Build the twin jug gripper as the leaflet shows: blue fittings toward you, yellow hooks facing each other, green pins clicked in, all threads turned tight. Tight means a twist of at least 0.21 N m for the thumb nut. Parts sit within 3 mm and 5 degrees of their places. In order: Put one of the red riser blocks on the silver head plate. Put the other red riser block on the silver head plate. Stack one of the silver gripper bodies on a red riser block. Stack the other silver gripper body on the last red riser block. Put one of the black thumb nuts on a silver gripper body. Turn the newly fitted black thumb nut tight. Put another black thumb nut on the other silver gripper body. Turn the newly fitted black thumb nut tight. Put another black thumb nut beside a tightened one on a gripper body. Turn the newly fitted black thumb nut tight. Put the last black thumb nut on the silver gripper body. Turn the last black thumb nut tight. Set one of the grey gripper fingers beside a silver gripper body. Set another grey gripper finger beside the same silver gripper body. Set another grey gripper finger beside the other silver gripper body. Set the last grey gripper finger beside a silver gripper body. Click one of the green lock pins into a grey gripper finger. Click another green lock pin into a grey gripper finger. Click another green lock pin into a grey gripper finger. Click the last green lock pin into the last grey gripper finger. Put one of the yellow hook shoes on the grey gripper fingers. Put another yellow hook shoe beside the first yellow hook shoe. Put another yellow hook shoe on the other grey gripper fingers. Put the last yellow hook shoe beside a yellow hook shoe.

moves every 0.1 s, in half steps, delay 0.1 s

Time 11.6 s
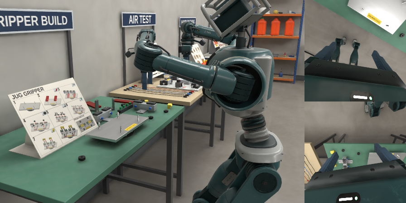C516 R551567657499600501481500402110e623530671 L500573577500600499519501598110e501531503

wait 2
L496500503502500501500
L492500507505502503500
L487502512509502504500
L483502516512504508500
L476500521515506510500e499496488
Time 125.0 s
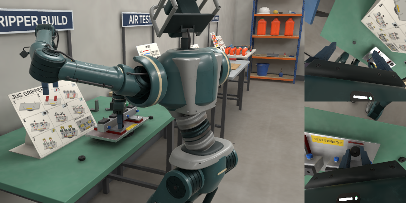C516 R466625587499600501497501400028e519560640 L408567532500600500498500600110e429532463

R499502502502618496500
R499502502502618496500
R499502502502618496500
R499502502502618496500
R499502502502620496500
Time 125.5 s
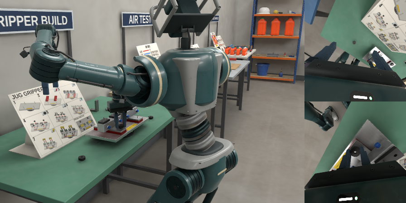C516 R467625587500600500406501466027e519562640 L408567532500600500498500600110e429532463

R499502502502620496500
R497502501502618496500
R497500501502618496500
R497500501502620496500
R497500501500620496500
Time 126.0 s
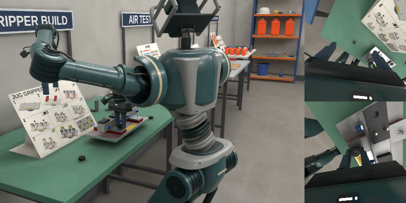C516 R467625587500600500419500559027e520565640 L408567532500600500498500600110e429532463

R496500503499620497500
R496502503501618498500
R496502503501618498500
R496502503499620497500
R498502504499620497500
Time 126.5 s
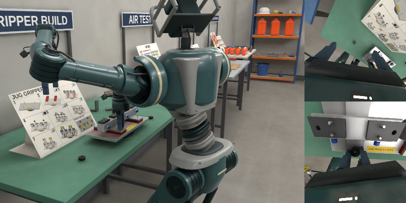C516 R467625587499600499526501597027e521569640 L408567532500600500498500600110e429532463

R498502504501620498500e504524496
R498502504502620496500
R497502505502618496500
R497502505502618496500
R497502505502620496500
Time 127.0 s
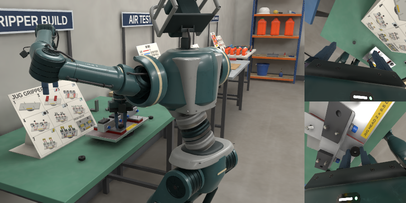C516 R467625586498600499598502522027e522574639 L408567532500600500498500600110e429532463

R497502505502612496500
R498500504501570498500
R500500504501528498500
hold
hold
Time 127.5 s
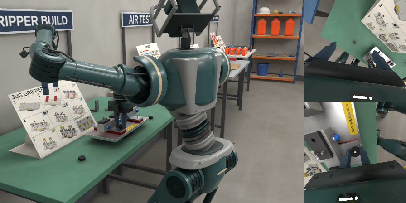C516 R467626586498600500591502458027e523578638 L408567532500600500498500600110e429532463

R500500504501450498511
R500500504500402500500
R498500504500380500500
R500498500500380500500
R501498498500380500500
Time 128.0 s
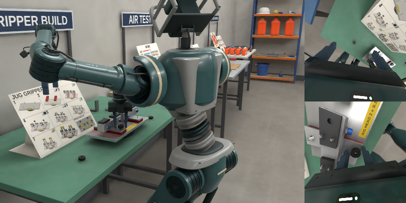C516 R466626587499600499599501513038e522575639 L408567533500600500498500600110e429532463

R500498500501380503500
R498498499499382502500
R500500500499382502500
R500500500499382502500
R500500500499380502500
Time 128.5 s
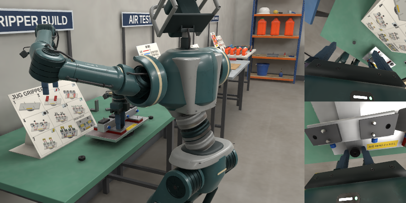C516 R466625587500600500523500597038e521570640 L408567532500600500498500600110e429532463

R500500500499380502500
R500500500498382504500
R500500500499382502500
R500500500499380502500
R500498500499380502500
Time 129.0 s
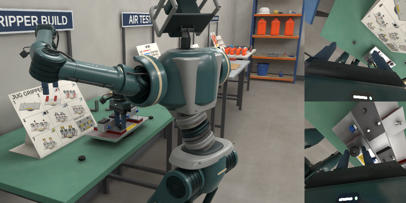C516 R466625587500600500424500565038e520566640 L408567532500600500498500600110e429532463

R500500500499382502500
R500500500499382502500
R500500500497382501500
R500500500499380502500
R500500500499380502500
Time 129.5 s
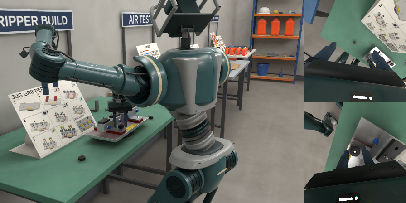C516 R466625587500600500407500463038e520562640 L408567532500600500498500600110e429532463

R501500498499380502500
R500500500499382502500
R500500500499382502500
R500500500499382502500
R500500500499380502500
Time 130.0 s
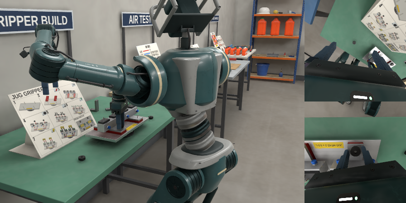C516 R466625587500600500491500400038e519560640 L408567532500600500498500600110e429532463

R500500500499396502462
R500500500500478500500
R500500500501568498500
R499500502501612498500
R499500502501622498500
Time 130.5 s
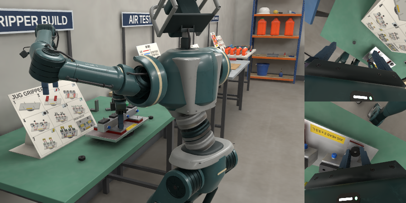C516 R467625587500600500510500401027e519559640 L408567532500600500498500600110e429532463

R499500502501622498500
R499500502502622496500
R499500502502620496500
R499500502502620496500
R499500502502620496500
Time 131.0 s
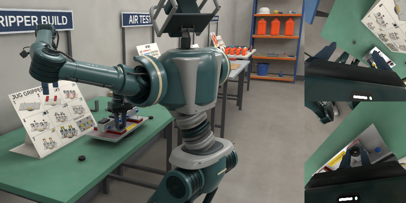C516 R467625587499600500416499446027e520562640 L408567532500600500498500600110e429532463

R499500502502620496500
R499500502502622496500
R499500502502622496500
R499500502500620496500
R499500502500620496500
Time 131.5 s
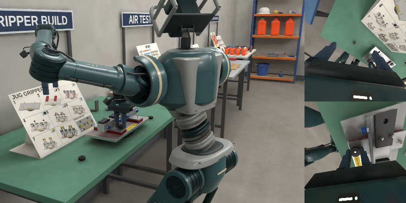C516 R467625587499600500414499552027e520564640 L408567532500600500498500600110e429532463

R498500504500620496500
R498500504499620497500
R498500504501620498500
R498500504501622498500
R498500504502622496500
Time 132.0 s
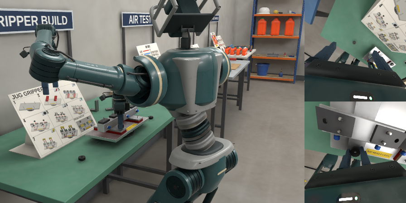C516 R467625587499600500507500600027e521568640 L408567532500600500498500600110e429532463

R498500504500620496500
R498500504501620498500
R498500504502620496500e503524495
R498500504502620496500
R498500504502622496500
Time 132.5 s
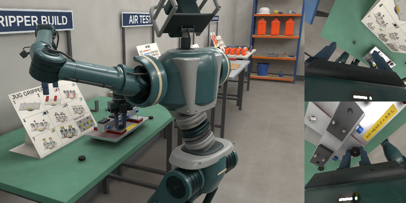C516 R467626587499600499587501549027e522573639 L408567532500600500498500600110e429532463

R498500504502622496500
R498500504502612496500
R498500504502572496500
hold
hold
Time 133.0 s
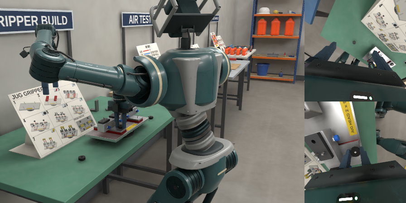C516 R467626587499600500590501456027e522578638 L408567532500600500498500600110e429532463

hold
R498500504500452500511
R498500504500402500500
R499500502500380500500
R501500498499380502500
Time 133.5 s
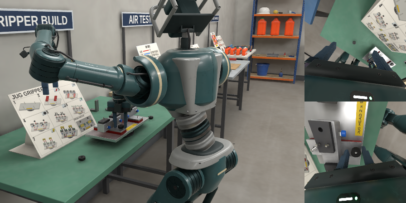C516 R466626587500600500600500497038e522576638 L408567533500600500498500600110e429532463

R501500498499380502500
R500500500499380502500
R500498500499380502500
R500500500499380502500
R500500500499380502500
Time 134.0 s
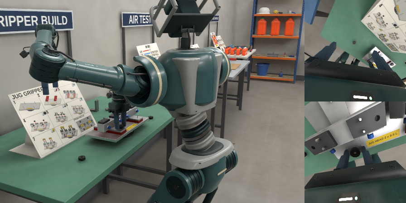C516 R466626587500600500547500588038e521570640 L408567532500600500498500600110e429532463

R500500500499380502500
R501500498499380502500
R500500500499380502500
R500500500499380502500
R500500500497382501500
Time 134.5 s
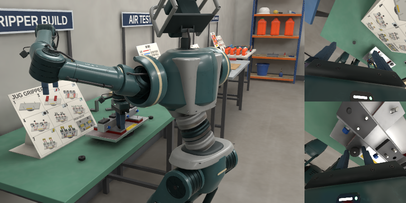C516 R466626587500600501442499582038e520566640 L408567532500600500498500600110e429532463

R500500500497382501500
R500500500499380502500
R500500500499380502500
R500498500499380502500
R500500500499380502500
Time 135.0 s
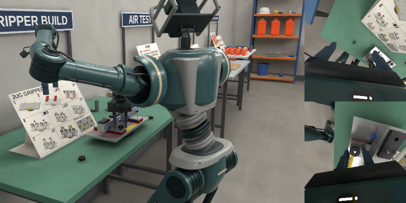C516 R466626587500600500400500497038e520563640 L408567532500600500498500600110e429532463

R501500498499380502500
R500500500499380502500
R500500500499380502500
R500500500499380502500
R500500500497380501500
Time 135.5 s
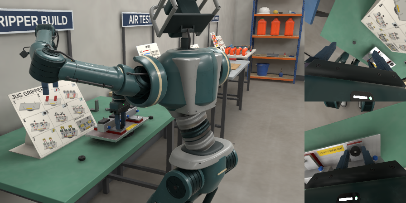C516 R466626587500600500468500405038e519561640 L408567532500600500498500600110e429532463

R500500500497380501500
R500500500499396502462
R500500500499478502500
R500500500500566500500
R499500502501612498500
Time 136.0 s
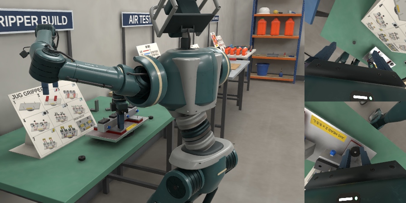C516 R467626587500600500530500405027e519559640 L408567532500600500498500600110e429532463

R499500502502622496500
R499500502502622496500
R499500502502620496500
R499500502501620498500
R499500502502622496500
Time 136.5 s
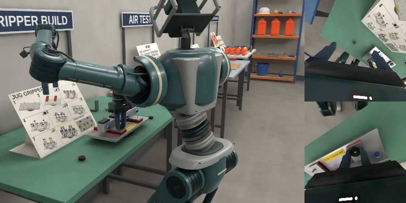C516 R467626587500600500437499422027e519561640 L408567532500600500498500600110e429532463

R499500502502622496500
R499500502502620496500
R499500502502620496500
R499500502502620496500
R499500502502620496500
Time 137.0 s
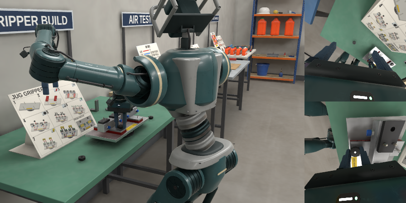C516 R467626587499600500405499533027e520564640 L408567532500600500498500600110e429532463

R499500502500620496500
R499500502500620496500
R498500504500620496500
R498500504500622496500
R498500504501622498500
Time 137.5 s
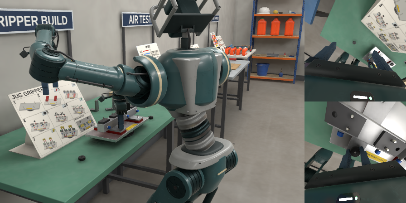C516 R467626587500600500486500599027e520567640 L408567532500600500498500600110e429532463

R498500504501620498500
R498500504502620496500
R498500504502620496500
R498500504502620496500
R498500504502622496500
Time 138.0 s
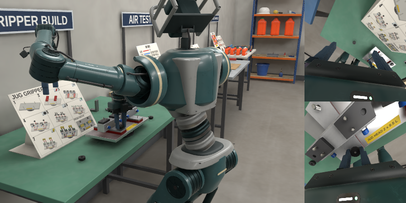C516 R467626587499600499582501557027e521571640 L408567532500600500498500600110e429532463

R498500504502622496500e504526493
R498500504502620496500
R498500504502612496500
R498500504502572496500
hold
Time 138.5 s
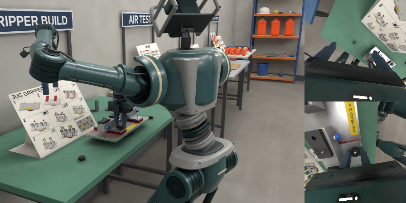C516 R467626586499600500591501458027e522577638 L408567532500600500498500600110e429532463

hold
hold
R498500504500452500511
R498500504500402500500
R499500502500380500500
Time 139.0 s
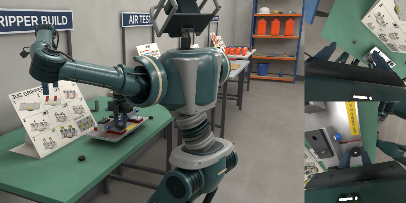C516 R466626587499600500597501474035e522577638 L408567532500600500498500600110e429532463

R501500498499380502500
R501500498499380502500
R500500500499380502500
R500498500499380502500
R500498500499380502500
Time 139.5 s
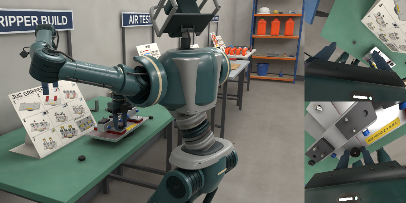C516 R466626587500600500566500575038e521572639 L408567532500600500498500600110e429532463

R500500500499380502500
R500500500499380502500
R500500500499380502500
R501500498499380502500
R501500498499380502500
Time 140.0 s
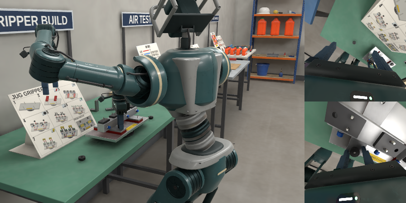C516 R466626587500600501463499593038e520567640 L408567532500600500498500600110e429532463

R500500500497380501500
R499500502497380501500
R500500500499380502500
R500500500498380504500
R500500500499380502500
